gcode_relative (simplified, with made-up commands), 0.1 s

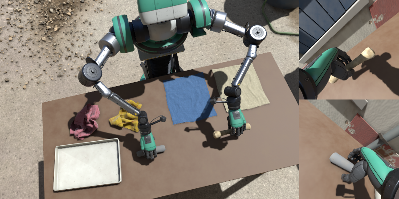R 609 -188 830, 11 0 -99, 99 -2 11, 61, tips 15 9 125, 21 85 125, 4 85 125, -12 86 122, -28 88 109. L 623 237 898, 24 -1 -97, -97 4 -24, 24, tips 15 -26 124, 21 -65 125, 4 -65 125, -12 -64 122, -27 -64 109. Base. Camera 928 -178 2154, -42 3 -91, 21 97 -7

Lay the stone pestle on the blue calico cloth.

T1 G91 G1 X0.5 Y-0.3 Z-2.5 A0.0 B0.0 C0.0 S61.6
T2 G91 G1 X0.0 Y0.0 Z0.0 A0.0 B0.0 C0.0 S8.7
